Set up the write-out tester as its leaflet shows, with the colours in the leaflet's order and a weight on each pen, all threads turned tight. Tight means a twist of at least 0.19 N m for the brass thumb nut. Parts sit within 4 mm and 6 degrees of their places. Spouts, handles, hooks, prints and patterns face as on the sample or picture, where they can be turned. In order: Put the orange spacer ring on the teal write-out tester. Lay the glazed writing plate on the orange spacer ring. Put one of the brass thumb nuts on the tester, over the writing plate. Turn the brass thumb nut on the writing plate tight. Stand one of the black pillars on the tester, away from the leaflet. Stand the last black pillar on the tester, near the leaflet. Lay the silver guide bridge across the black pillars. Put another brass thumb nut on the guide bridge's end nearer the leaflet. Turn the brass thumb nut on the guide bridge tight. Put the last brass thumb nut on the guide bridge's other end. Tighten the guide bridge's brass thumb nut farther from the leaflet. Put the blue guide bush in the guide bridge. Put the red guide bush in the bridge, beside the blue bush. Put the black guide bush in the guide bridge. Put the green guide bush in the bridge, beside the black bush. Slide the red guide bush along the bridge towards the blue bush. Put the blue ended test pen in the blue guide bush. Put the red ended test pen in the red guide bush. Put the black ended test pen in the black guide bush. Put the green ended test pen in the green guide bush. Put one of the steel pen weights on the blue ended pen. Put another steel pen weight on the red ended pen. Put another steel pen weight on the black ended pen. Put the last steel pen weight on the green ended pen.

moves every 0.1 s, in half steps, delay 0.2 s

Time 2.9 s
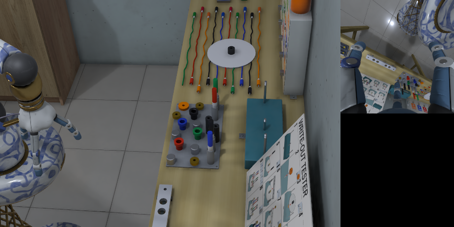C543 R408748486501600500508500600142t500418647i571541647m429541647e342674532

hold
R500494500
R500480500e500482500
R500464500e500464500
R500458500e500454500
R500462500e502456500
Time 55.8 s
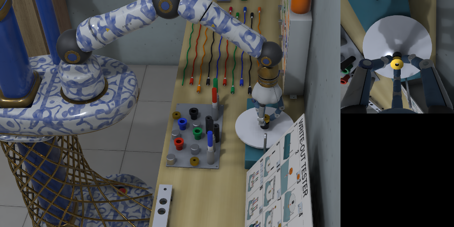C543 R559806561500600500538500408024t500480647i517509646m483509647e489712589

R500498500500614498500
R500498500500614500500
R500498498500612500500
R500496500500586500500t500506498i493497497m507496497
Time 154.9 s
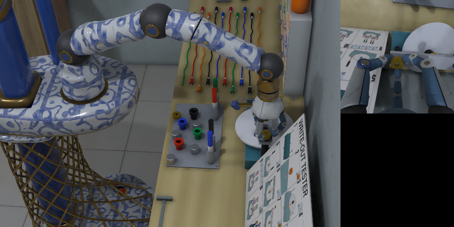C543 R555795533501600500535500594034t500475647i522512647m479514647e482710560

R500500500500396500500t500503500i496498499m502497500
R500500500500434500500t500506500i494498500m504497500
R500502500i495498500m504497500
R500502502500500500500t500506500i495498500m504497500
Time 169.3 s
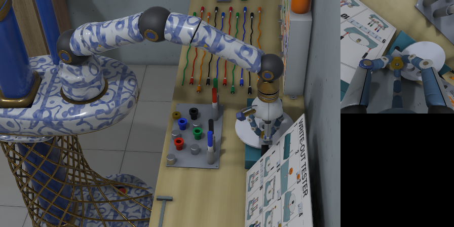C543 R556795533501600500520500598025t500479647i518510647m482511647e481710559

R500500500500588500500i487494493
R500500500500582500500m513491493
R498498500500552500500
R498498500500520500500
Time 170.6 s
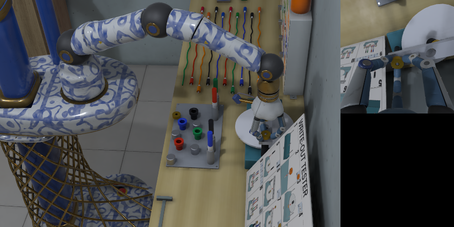C543 R556795533501600500578499563028t500479647i519511647m481512647e483710562

R500500498500392500500
R500500500500390500500t500498500i502501500m498501500
R500500502500390500500
R500500500500396500500t500501501i499500501m501499501
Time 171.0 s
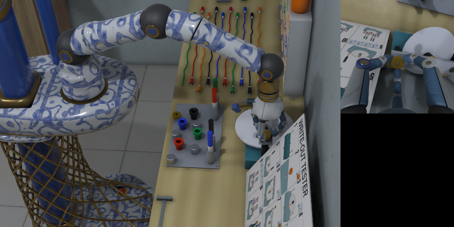C543 R556795533501600500525500597034t500475646i522512646m478513646e481710559

R500500500500434500500t500504500i497498500m504497500
R500502500t500505500i496498500
Rt500505500i496498500m505497500
Rt500502500i496498500m504497500
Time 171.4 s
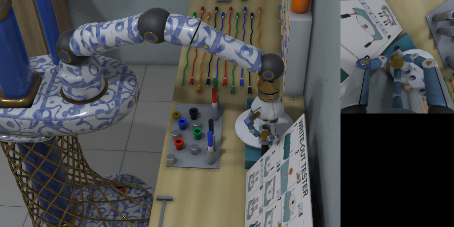C543 R556795533500600500466500594031t500477647i521512646m480512647e481711557

R498500500500502500500t500499500i498499500m500500499
R498502500500506500500t500507497i492495496m509495495
R500502500500520500500t500515494i485491492m517490491
R500500500500534500500t500519491i479488487m523487487
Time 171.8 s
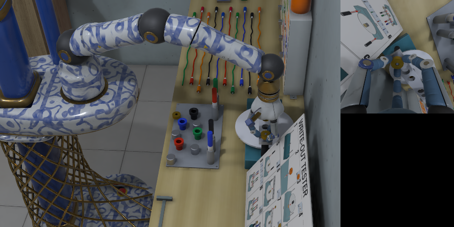C543 R555795533501600500467500594027t500478647i518510647m481511647e481710557

R500500500500540500500
R498500500500542500500m520486488
R498498500500542500500t500514493i482492490m516487490
R498498500500542500500t500513494i484493492m514488492
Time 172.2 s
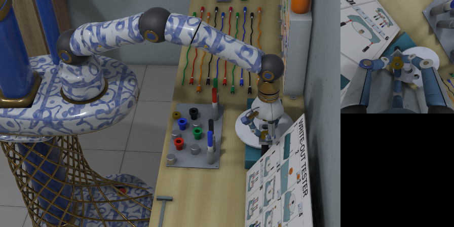C543 R556795533501600500491500600023t500481646i518509646m484511646e481710558

R498498500500542500500t500515493i482492490m517487490
R500498500500542500500t500512495i485494493m514489493
R500500500500542500500t500514494i483492492m516488491
R500500500500542500500t500512495i485494493m514489492
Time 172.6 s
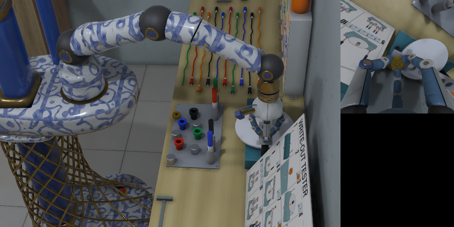C543 R556795533501600500522500598023t500481646i517509646m483511646e482710560

R498500500500542500500
R498500500500542500500m513488492
R500498500500542500500t500514494i482493491m515487491
R500498500500542500500t500516492i480492489m517485489
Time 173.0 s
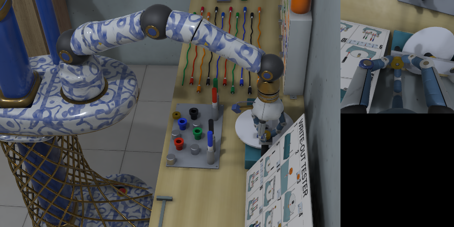C543 R556795533501600500551500586024t500481646i518509646m483511646e482710561

R500500500500544500500t500517491i478491487m519484487
R498500500500540500500
R498498500500524500500i477492488
R500498500500510500500m518483488
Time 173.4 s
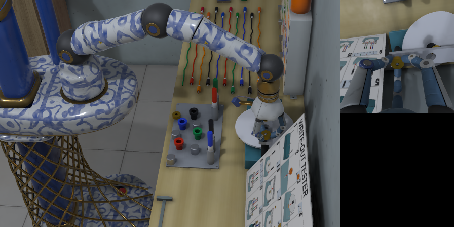C543 R556795533501600499575500566023t500481646i518508646m484512646e483710562

hold
Rm517482488
hold
hold
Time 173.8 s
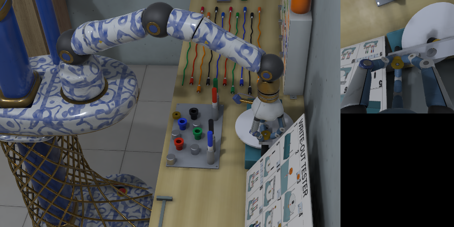C543 R556795533501600499580500561023t500481646i518508646m484512646e483710563

hold
R498498500i476493488m517481488
hold
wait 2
R500498500500492500500
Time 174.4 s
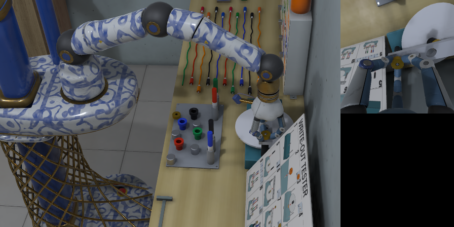C543 R556795533501600499579500561023t500481646i518509646m484511646e483710563

R500498500500478500500
R500496500500476500500t500509497i488496495m510491495
R500494500500484500500t500501500i501499500m501501500
R500494500500492500500t500499500i502499500m501502500
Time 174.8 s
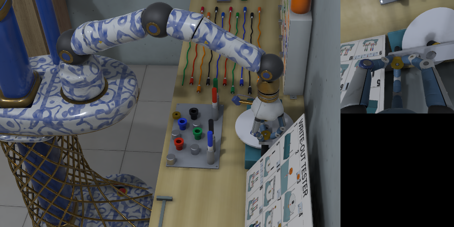C543 R556795533501600500571500570024t500481646i517510646m482510647e483710562

R500494500500496500500t500499499m500502499
R500496500500476500500t500499499i502500499m499501499
R498498500500438500500t500498499i502501499m499501499
R498500500500410500500t500497500i503502500m497502500
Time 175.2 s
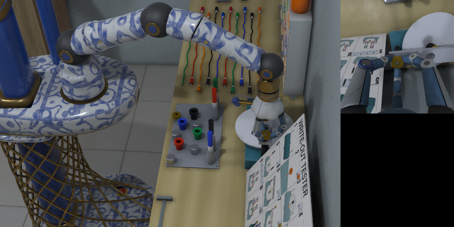C543 R556794533501600499564500577029t500478646i520511646m481512647e482709562

R500500500500402500500i502501500m498502500
R500500500500402500500m498501500
R500500500500402500500t500499500i501501500
R500500500500424500500t500504500i497499500m503497500
